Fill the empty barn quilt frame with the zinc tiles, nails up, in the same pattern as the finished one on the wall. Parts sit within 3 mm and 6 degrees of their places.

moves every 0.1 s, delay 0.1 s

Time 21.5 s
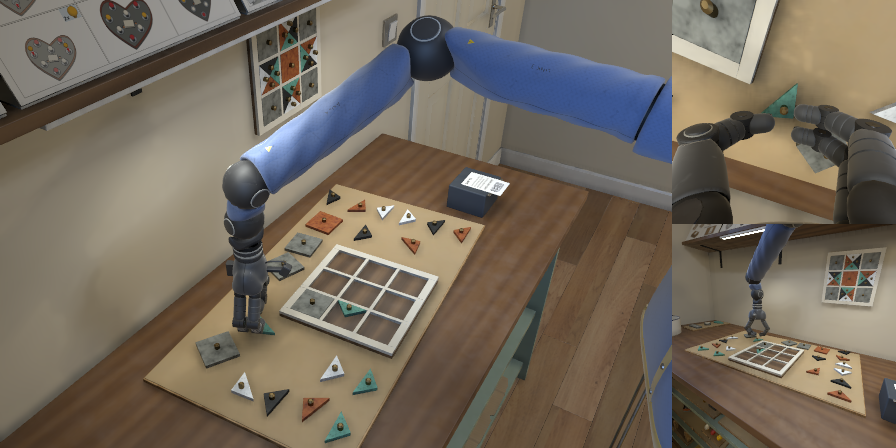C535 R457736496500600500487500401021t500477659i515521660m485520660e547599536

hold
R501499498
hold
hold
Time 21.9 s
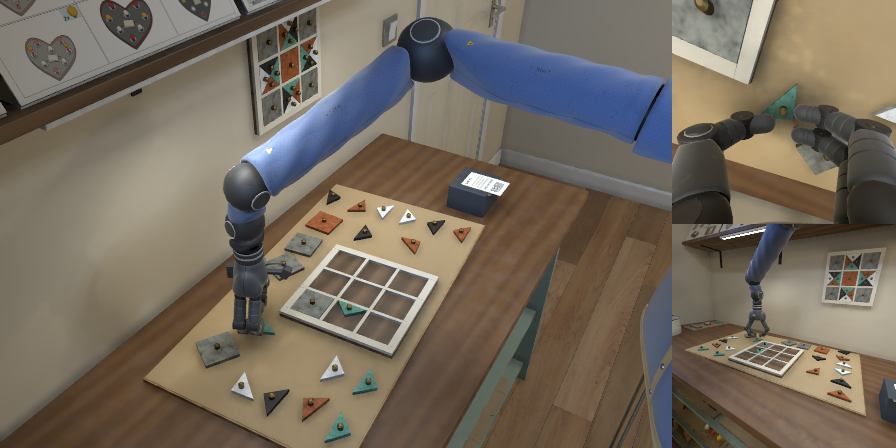C535 R457736495500600500486500401020t500478658i515521660m485520660e547599536

hold
R500505499500499500500t500505500i500495500m500495500
R500511499e495510494
R501511499i500495500m500495500e496508495
R501506499t500503500i500495500m500495500
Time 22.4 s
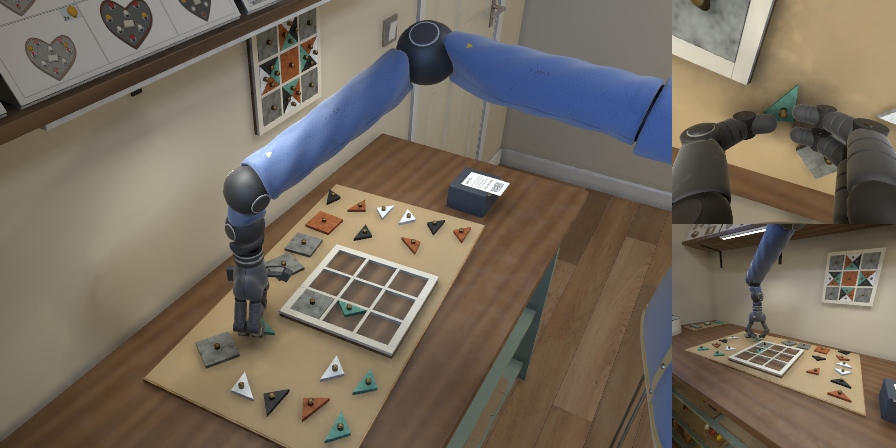C535 R457739496500600500487500401014t500481658i515518660m485517660e546601535

Rt500503500i500495500m500495500
Ri500495500m500495500
Rt500498500i500495500m500495500
R501502499i500501500m500495500
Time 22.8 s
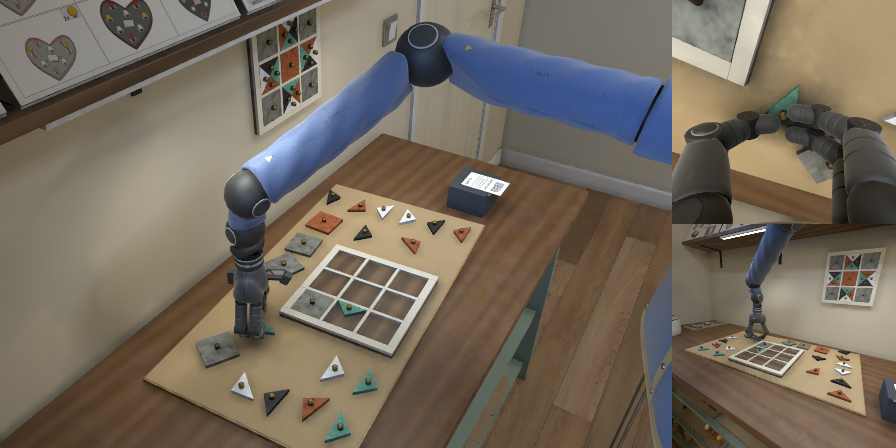C535 R457740496500600500487500401005t500484658i515513660m485512660e546601535

Rt500502499i500499499m500499499
R501501500t500506498i500497499m500498498
Rt500508497i500495498m500497497
R501500499
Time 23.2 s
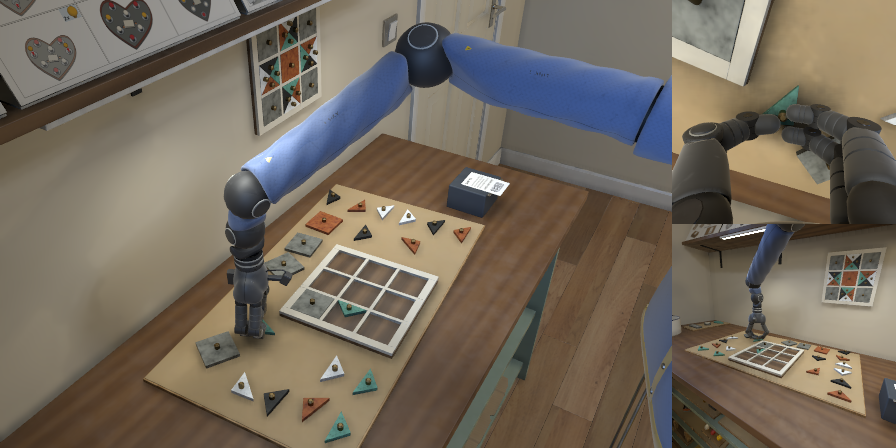C535 R457741496500600500487500401003t500484657i515512659m485508659e546601535

R501497499t500507497i500493498
R501493499t500507497m500498499
R501487499i500492497
R502482500501501500500t500507497i500490496m500498500
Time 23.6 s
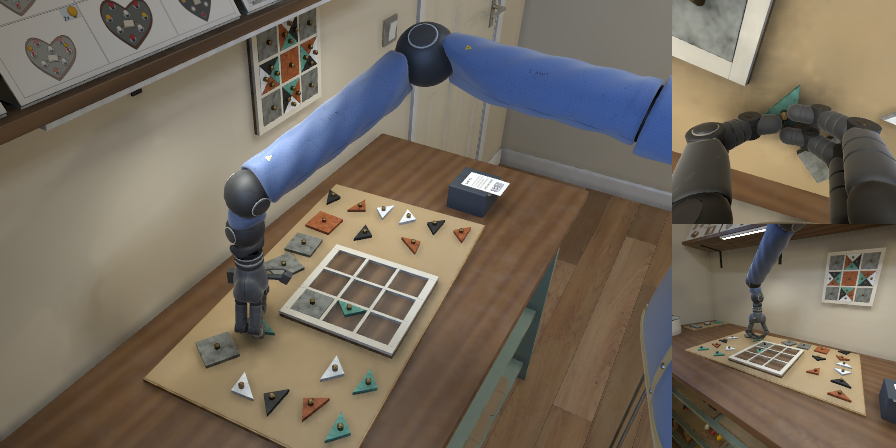C535 R457740496500600500487500401001t500486658i515513660m485505657e546601535

R507478503501506500500
R513477508501511500500
R520483514501515501500
R525492517501517501500t500508496i500489495m500498500
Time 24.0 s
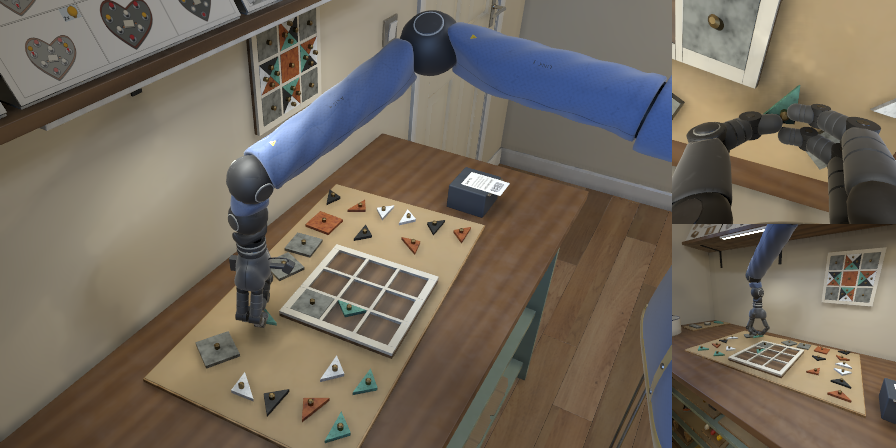C535 R459732498500600501479501402000t500486659i515513661m485504657e550596539

R527497519501518500500e517502523
R527498519501518500500e517502522
R528499519501517500500e519502523
R528499519501517500500
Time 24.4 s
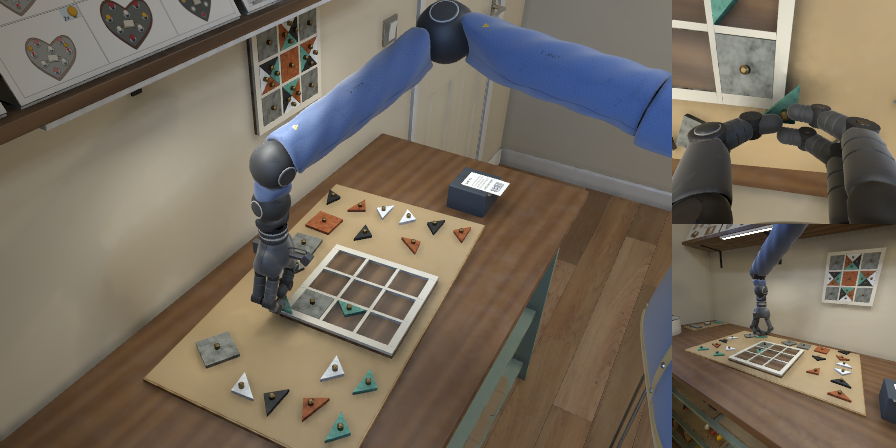C535 R470730506499600502455502411000t500487659i515513662m485502657e558595550

R528498519502518501500
R528498520502518501500
R528499520501518501500
R528499519501518501500
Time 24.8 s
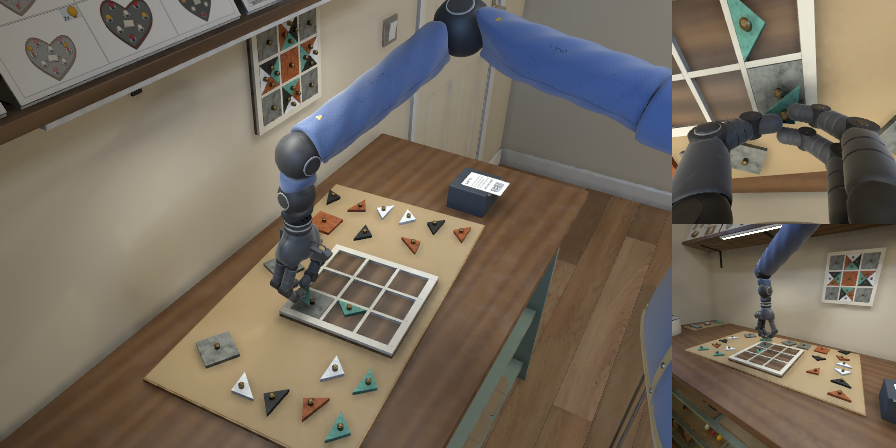C535 R482730515498600505433502426000t500487659i515513662m485502657e568596561

R527498519501518501500e521504519
R527498519501517501500e522501518
R526499517501517501500
R523499515501517501500
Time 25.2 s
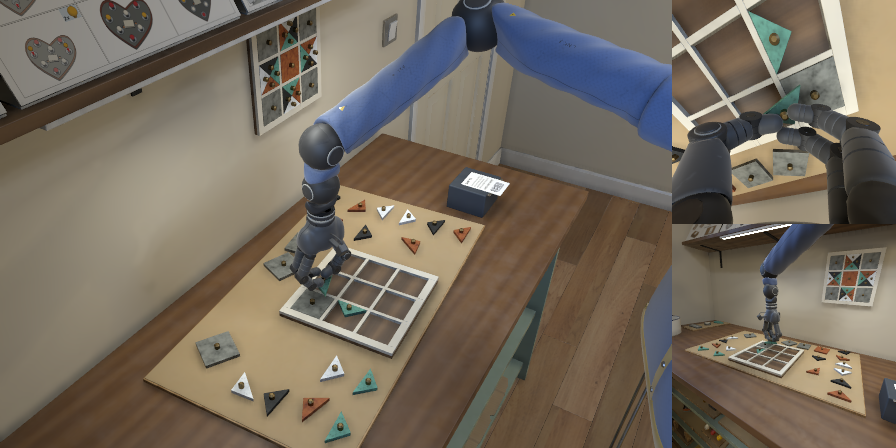C535 R493730524497600507416501446000t500487659i515513662m485502657e578597570

R516500511501516501500i500488493
R511504506501513501500
R505507502501507500500
R501508500
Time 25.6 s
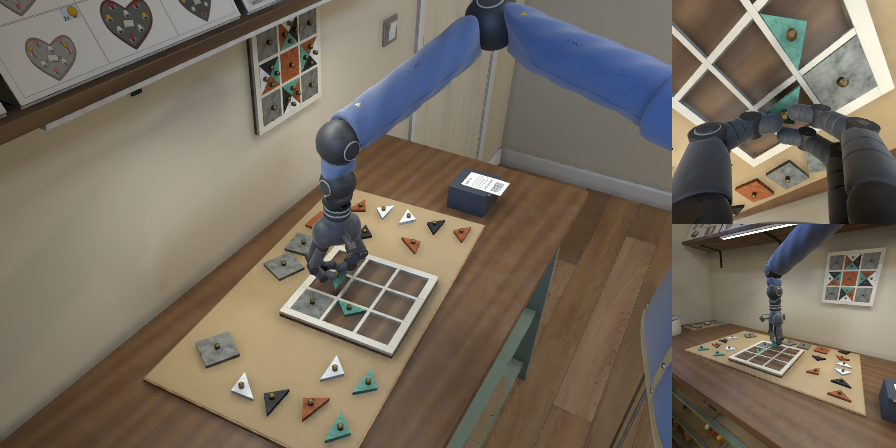C535 R501731529497600508406500467000t500487659i515513662m485502657e585599576

R500506499
R501504499500500500500
hold
hold
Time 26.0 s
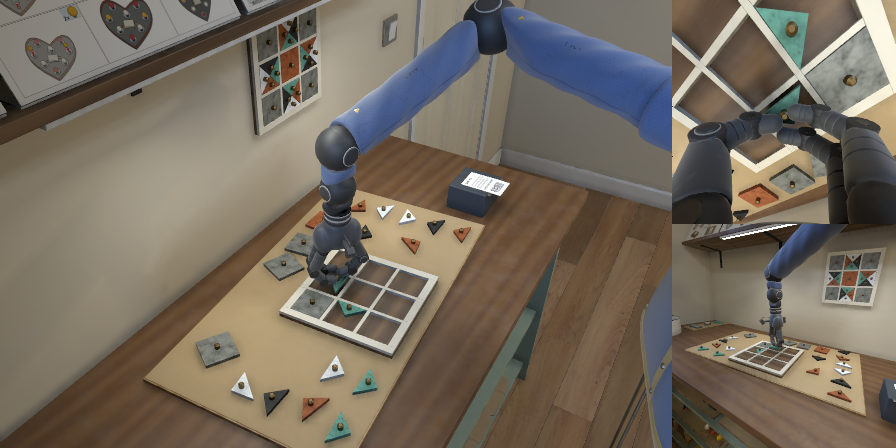C535 R501734530498600509405501468000t500487659i515513662m485502657e585601576

hold
hold
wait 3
R501499499500500501500
R502500499500499502500
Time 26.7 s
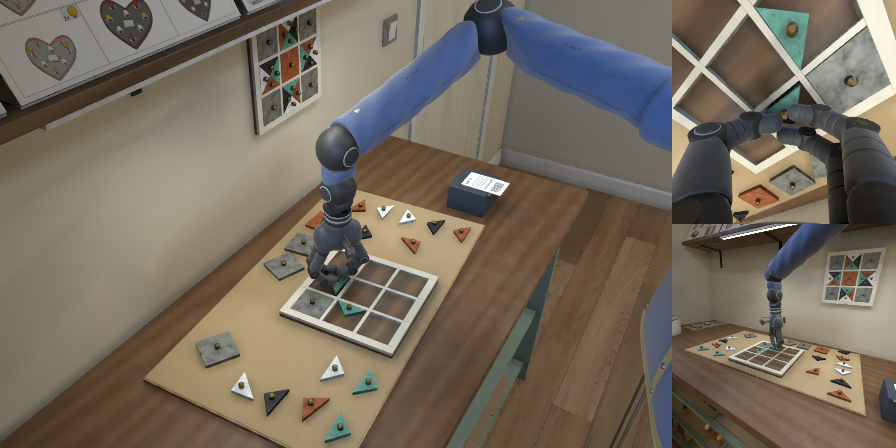C535 R501734530498600509405500468000t500487659i515513662m485502657e585601576

R502501499
R501502499500499500500
R501501497
R501500495
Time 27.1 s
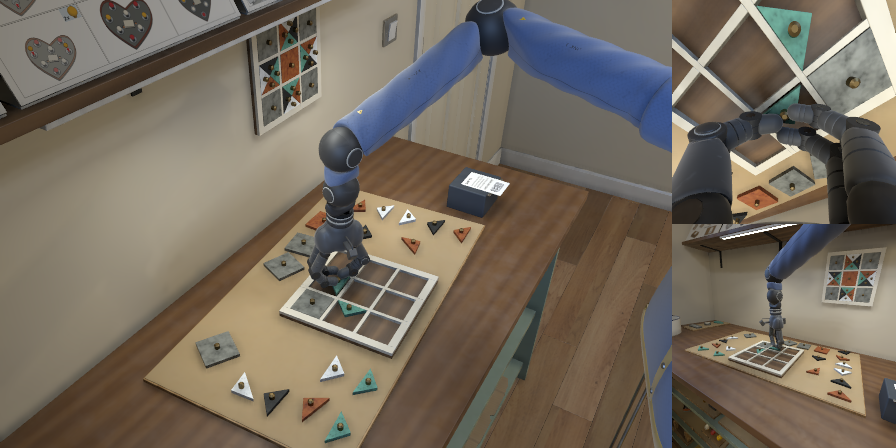C535 R501735530496600508406499467000t500487659i515513662m485502657e586602576

R501501496498500500500
R501502499496500499500
R501503500494500498500
R501503500494500498500t500506496m500501500
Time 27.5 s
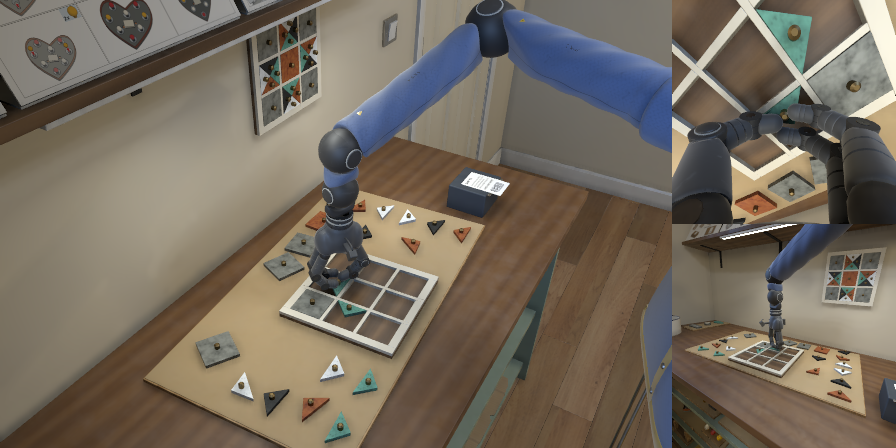C535 R501737529497600505406499467000t500487659i515513662m485502657e586603577

Re501503501
R501500499
Rt500507495m500499499
R501499499
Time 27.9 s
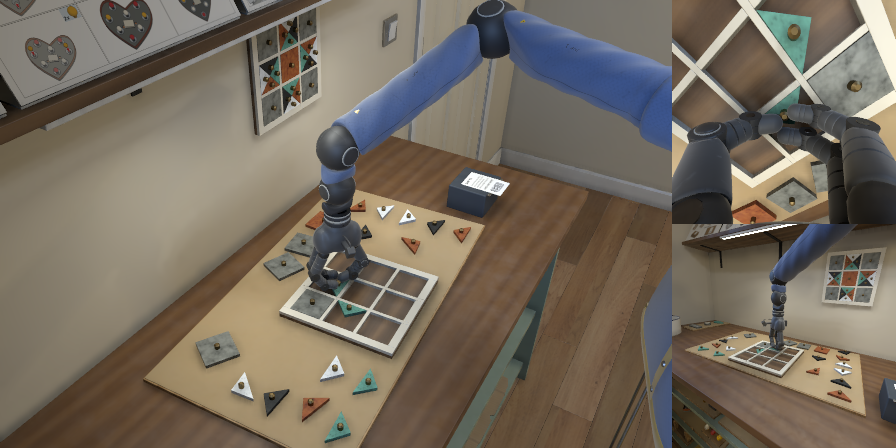C535 R501738529499600500406499467000t500487659i515513661m485503657e587604578

Rt500507496
hold
Rt500506497i500491495
Rt500502499i500497498
R501498499t500499500i500501500m500501500
R501495499t500497500i500502500m500503500
R501491499t500496500i500504500m500504500
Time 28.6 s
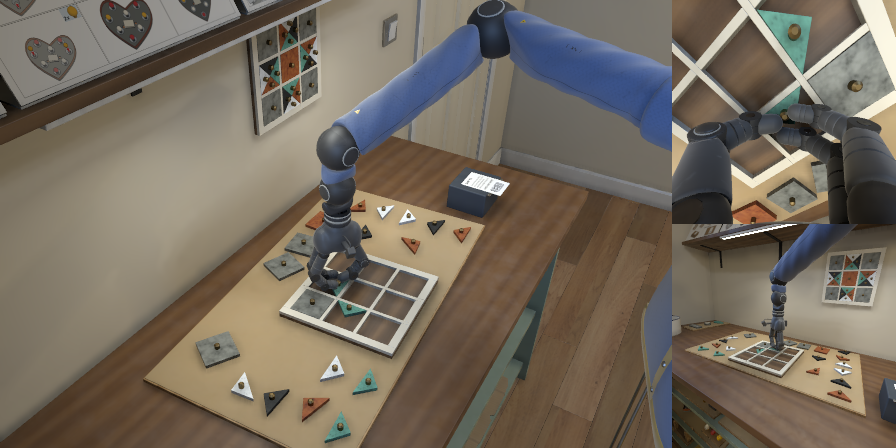C535 R501738529499600500406499467000t500486659i515514661m485502657e587604578

R501488499t500495500i500505500m500505500
R500487500t500493500i500507500m500514502
R495489508500499500500i500505499m500514503
R489492519500497500500t500497500i500502499
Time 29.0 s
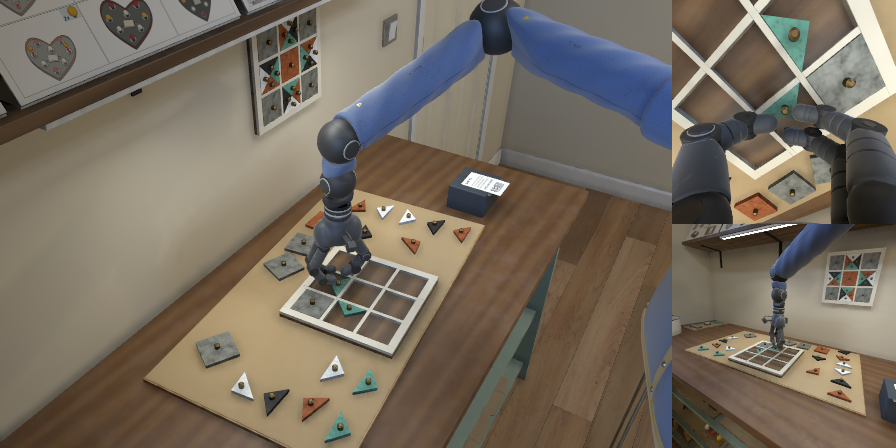C535 R501733530499600500406499467013t500480659i515519661m485511658e588602578

R483495530500496500500e498496498
R479497537500495500500m500503501
R477497541500495500500
R477498543501495500500
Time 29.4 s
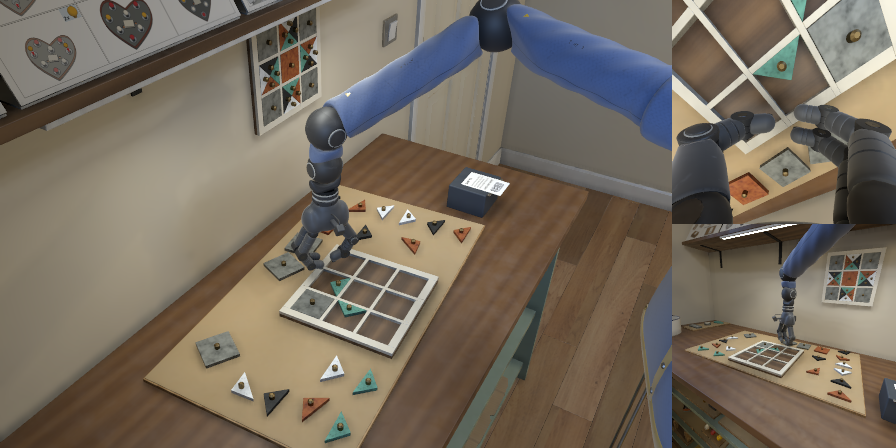C535 R493732544499600499408499461020t500478659i515521660m485520660e588600578

R477499543501496500500
R478498542501496500500e485503490
R479498539501495500500e484503489
R481498534501495500500e483504488
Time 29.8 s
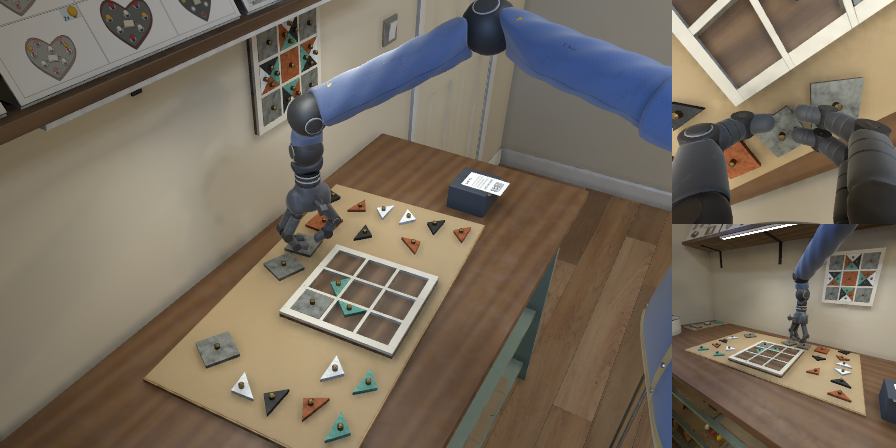C535 R483732562500600499411500455020t500478659i515521660m485520660e584601575

R487504525501496500500e486507490
R492508515501497501500
R497509507501498501500
R500506501
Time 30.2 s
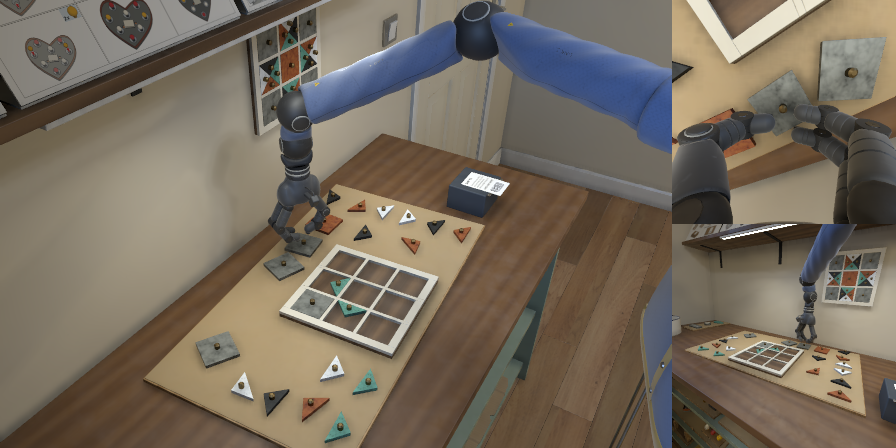C535 R478735572500600499414500450020t500478659i515521660m485520660e579602572

R501504498
R501502498501500500500
hold
hold
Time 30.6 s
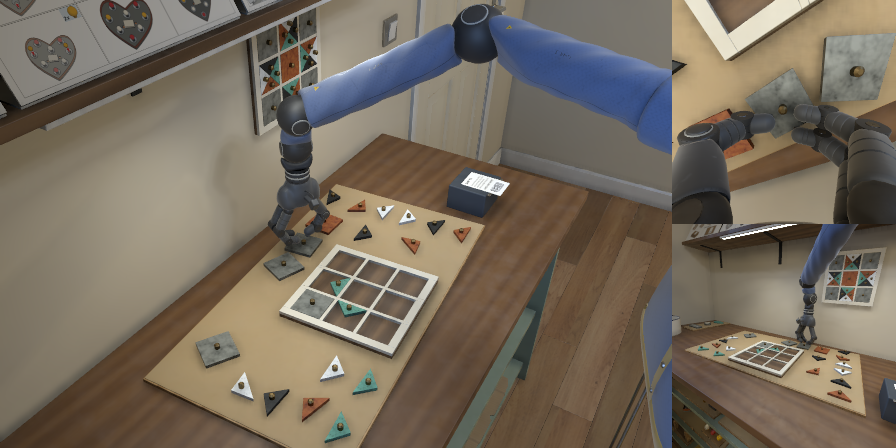C535 R478737572500600500414500449020t500478659i515521660m485520660e578604571

hold
R502504498t500506499i500494499m500495500
R503510497
R503510498i500495500m500495500
R501505499t500503500i500495500m500495500
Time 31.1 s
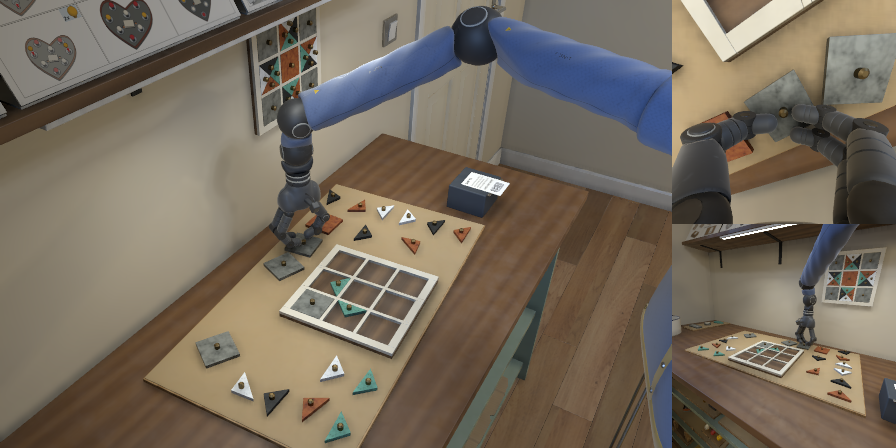C535 R478740572500600500414500449013t500482658i515517660m485517660e578605571

Rt500503501i500496501m500496501
Ri500496501m500496501
Rt500497500i500499500m500496500
Ri500501500m500495500
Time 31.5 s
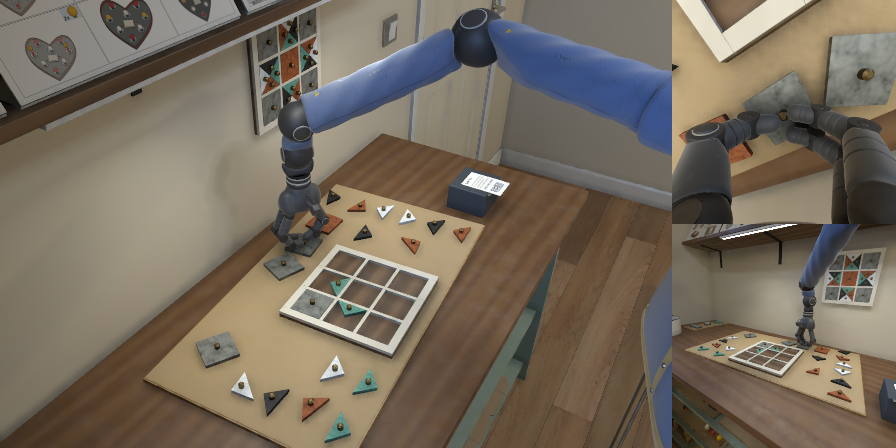C535 R478740572500600500414500449005t500485659i515513660m485512660e578606571

Rt500500499i500499500m500501500
Rt500504499i500498499m500499499
Rt500508498i500496499m500498499
Rt500508497i500494498m500496498
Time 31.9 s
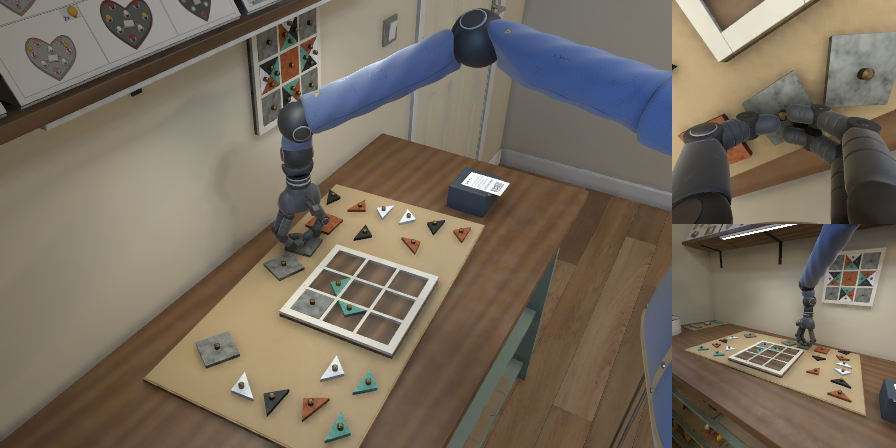C535 R478741572500600500414500449004t500484658i515512659m485509659e578606571

hold
Ri500492497
R501498498t500507497
R501494498m500499500
R501488499
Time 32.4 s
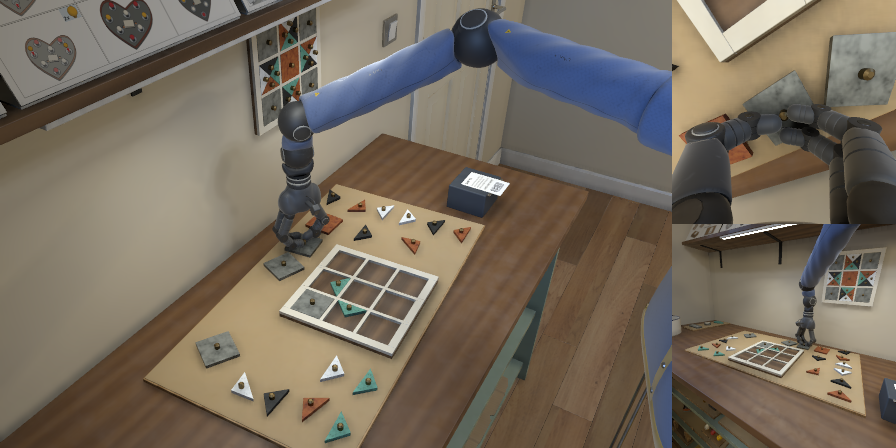C535 R478740572500600500414500449001t500486658i515513660m485506657e578606571

R502481498t500507496i500490496m500498500
R509476492501501500500
R517476485e514486509
R526483479501502500500e517488511
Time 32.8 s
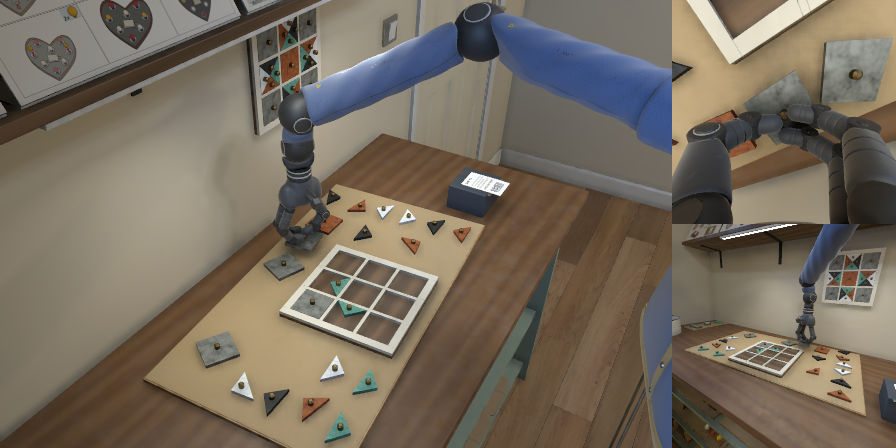C535 R480734571500600501414500450000t500486659i515513661m485504657e581602573

R532491474502502500500t500508495i500489495m500499500
R535497472502502500500
R535498471501502500500
R533499473501502500500e518500511
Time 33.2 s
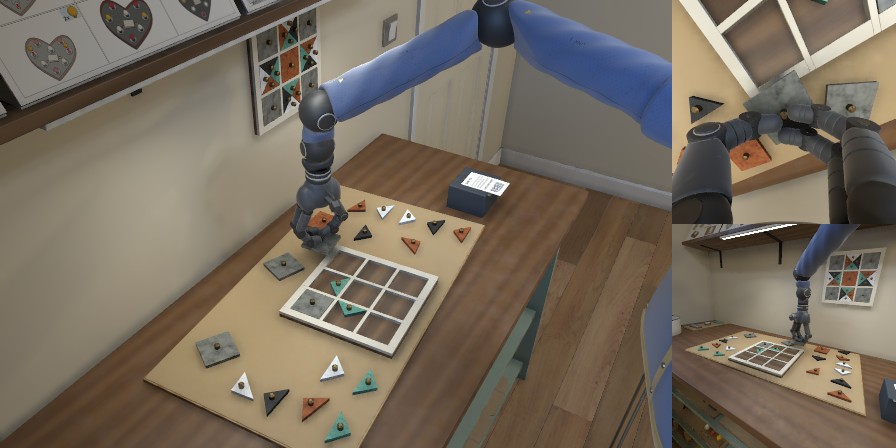C535 R492730561499600504412501452000t500486659i515513661m485503657e590598579

R529499476501502500500e512499507
R521501482501502500500
R514504488501502500500
R506507494
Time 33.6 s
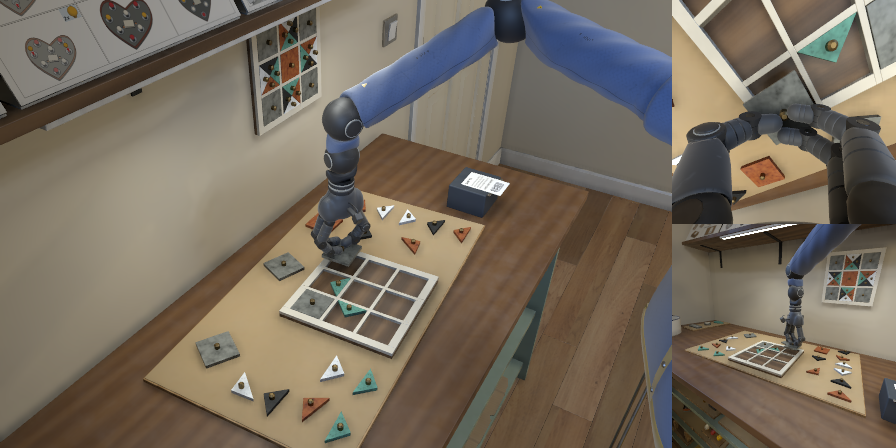C535 R504730552498600506411501455000t500486659i515513661m485503657e597597583

R502508497
R501506499
R501503499
hold
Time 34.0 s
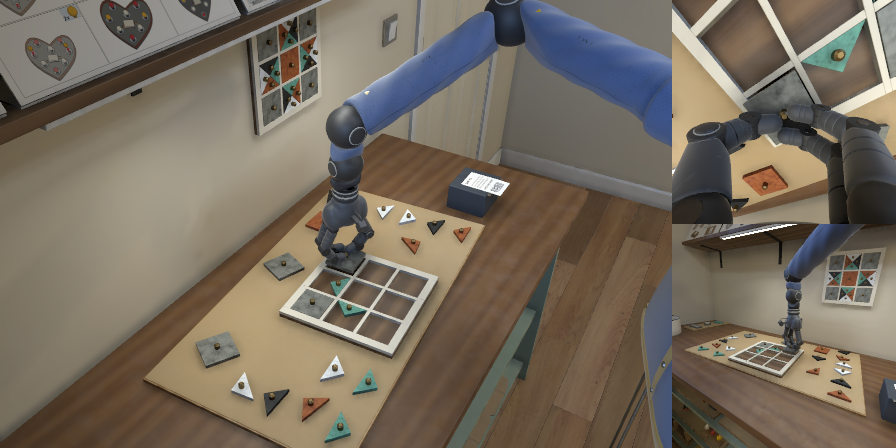C535 R505734551498600506410501456000t500486659i515513661m485503657e597599583

hold
hold
hold
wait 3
R500499499499500502500
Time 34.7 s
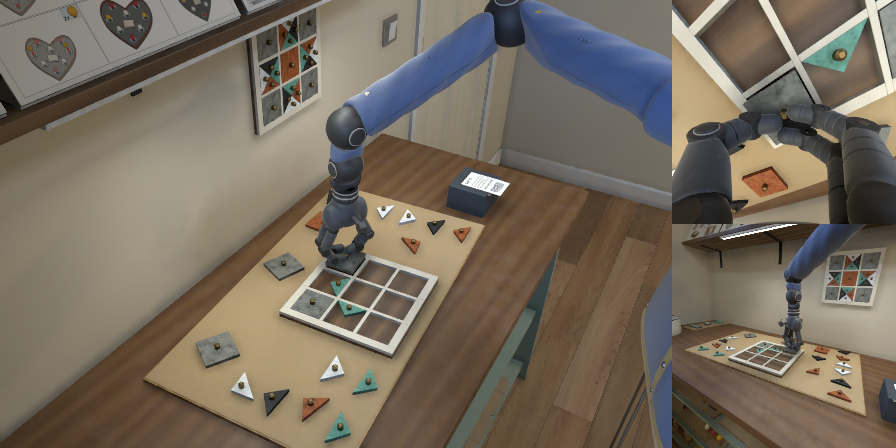C535 R505735551498600506410501456000t500486659i515513661m485503657e597599583

R500500499499499504500
R501502500
R501502499
R501501496
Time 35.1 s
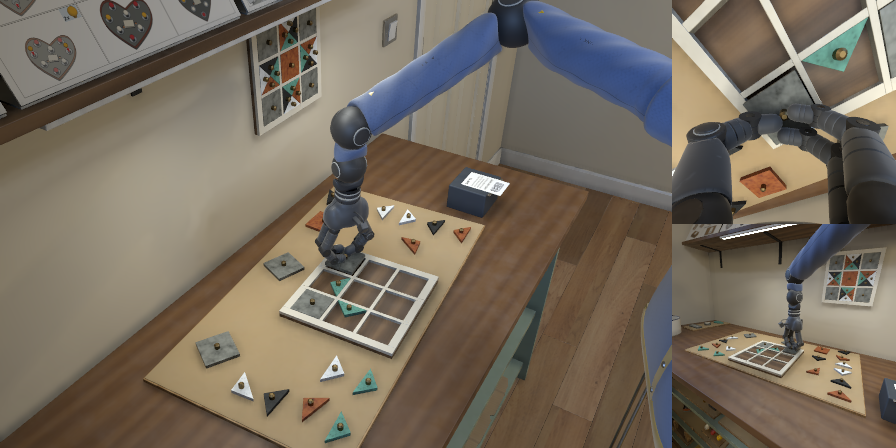C535 R505735551495600505411498455000t500486659i515513661m485503657e599600585

R502500494
R502502495498500500500
R501503498497500500500
R501503500496500499500
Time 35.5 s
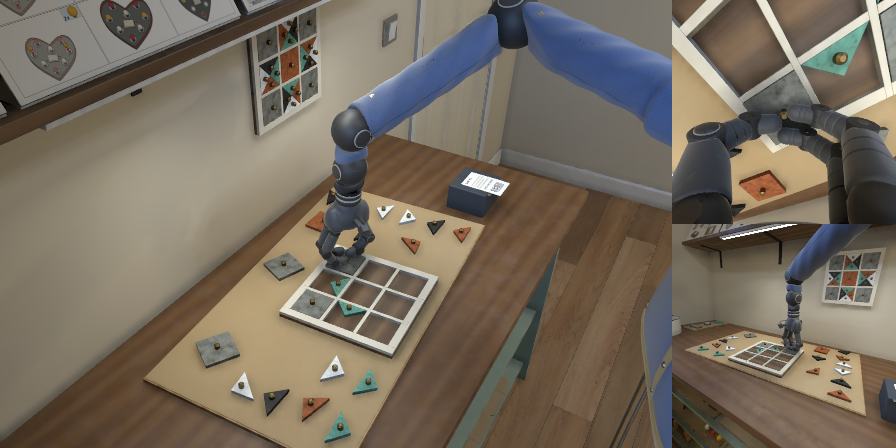C535 R506736550495600504411497455000t500486659i515513661m485503657e599601585

R500503500496500499500
R500501500
hold
hold
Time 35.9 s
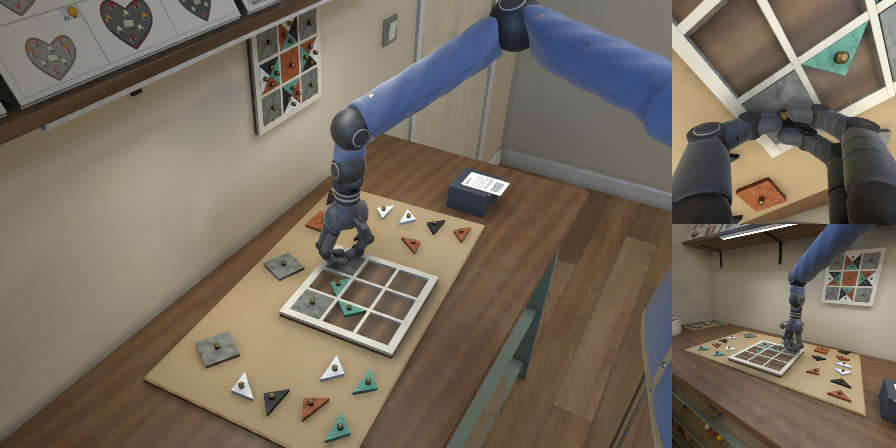C535 R505738550496600499411496455000t500486659i515513661m485503657e600603585

Rt500504498i500494497
R500499499t500500501i500499500
R501496499t500498500i500501500m500502500
R501492499t500497500i500503500m500503500
R501489499t500496499i500505500m500505500e499495499
R501487500500500499500t500492499i500508499m500513501e499493499
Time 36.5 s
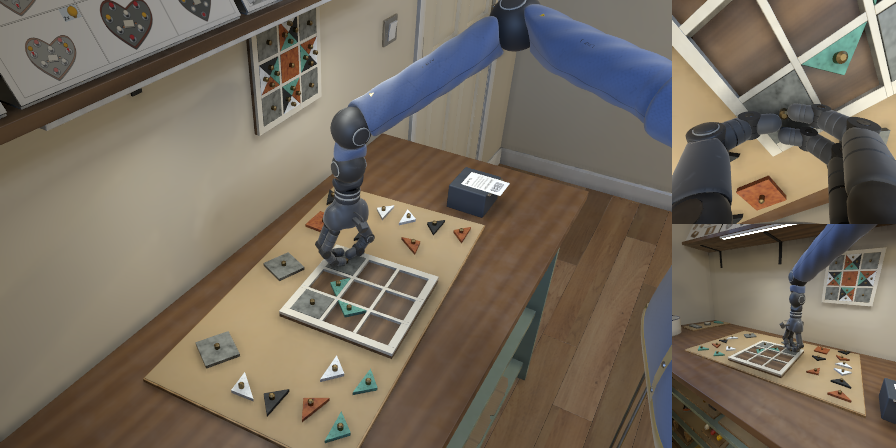C535 R505737550496600499411496455002t500485659i515514661m485504657e601602586

R504488508500496499500t500494499i500506499m500514502e503495501
R508490519500492499500t500496500e509497504
R512493530501489499500m500506502e515496507
R515497537501488499500m500503501e517499508
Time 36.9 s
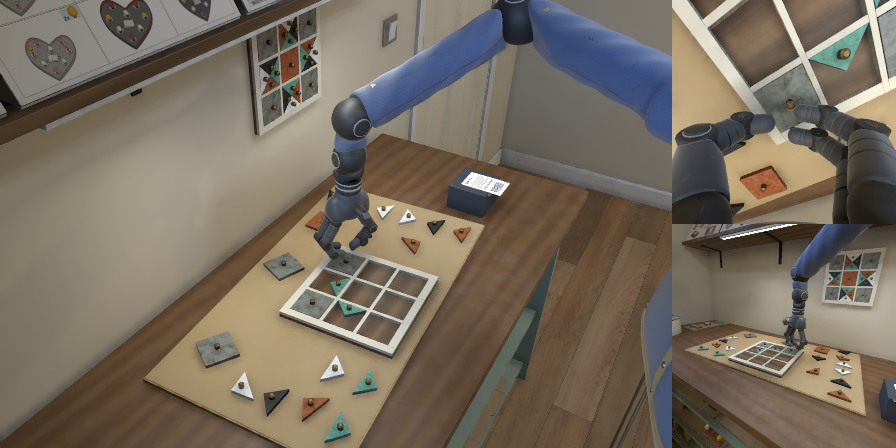C535 R507732554497600499413497450019t500478658i515521660m485517659e603599586

R516498540501487499500m500502501e518499508
R516498540501487499500t500501500e516501507
R515498537501487499500e517508508
R514499533501488499500e515510507
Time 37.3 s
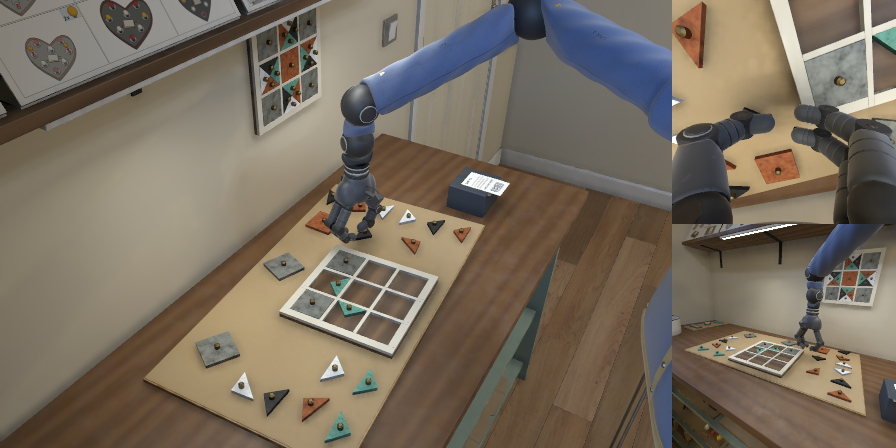C535 R513732571498600499424498435021t500477659i515521660m485520660e611598590

R511503524501489499500e508509504
R506506515501491499500
R503508506501495499500
R501507500501498500500
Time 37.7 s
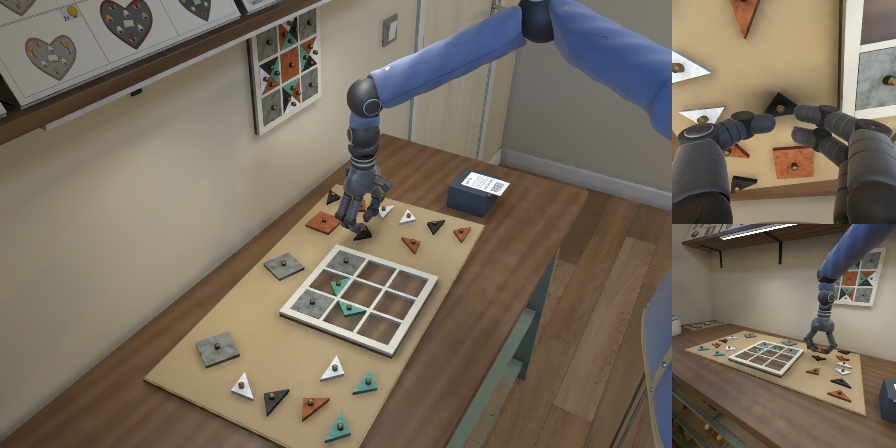C535 R517734583500600500436500423020t500478659i515521660m485520660e616601592

R501504499
R501501499
hold
hold
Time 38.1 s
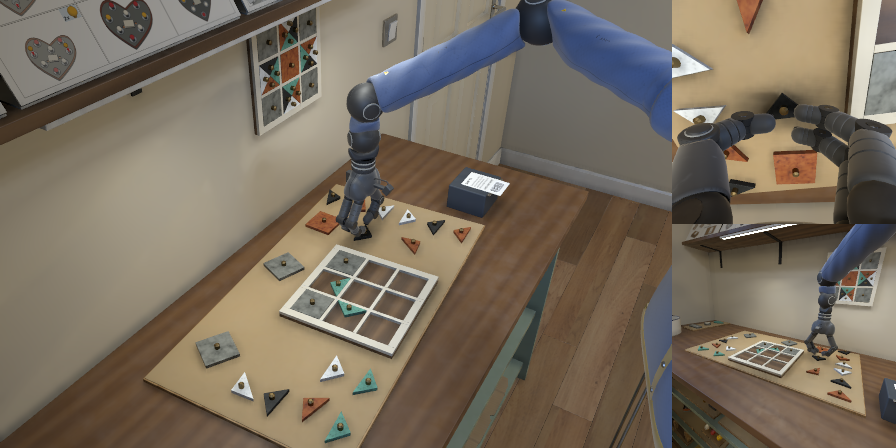C535 R518736583500600500437500422020t500478659i515521660m485520660e616602592

hold
R501505498t500505500i500495500m500495500
R502511498
R502510499i500495500
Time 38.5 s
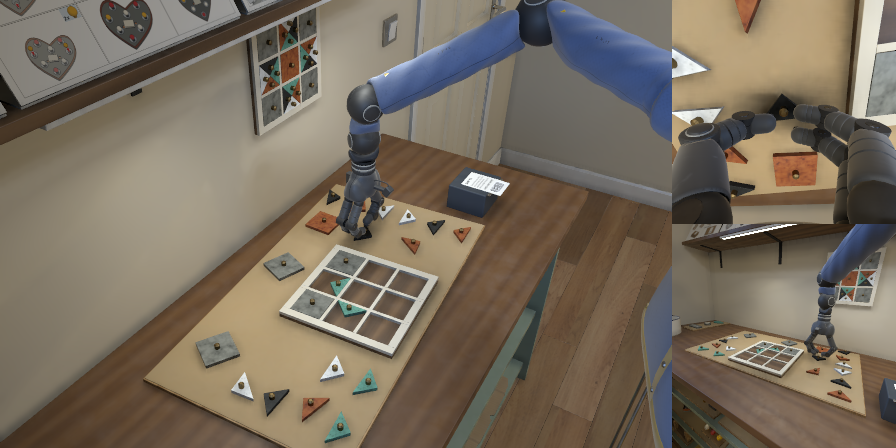C535 R518738583500600501437500422016t500480659i515519660m485519660e616602592

R501505499t500503500i500495500m500495500
Rt500503500i500495500m500495500
Ri500495500
R501501499t500498500i500496500m500495500
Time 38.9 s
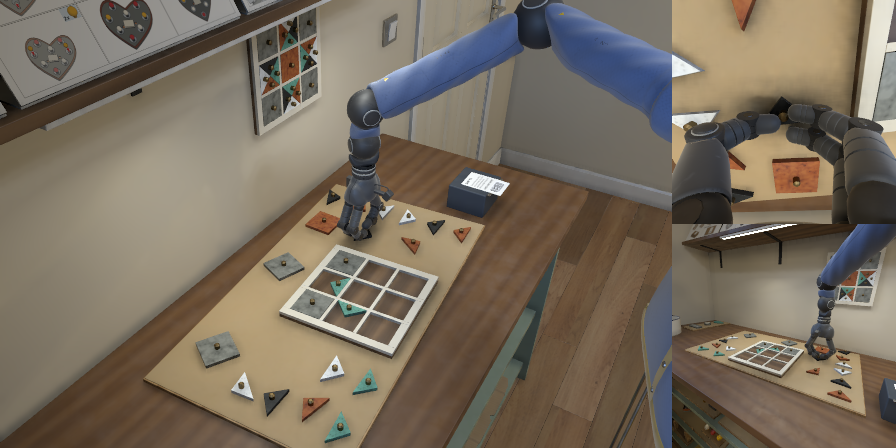C535 R518740583500600501437500422006t500484658i515513660m485513660e615604592

Ri500501500m500495500
hold
Rt500503499i500499500m500500499
Rt500506498i500496499m500499498
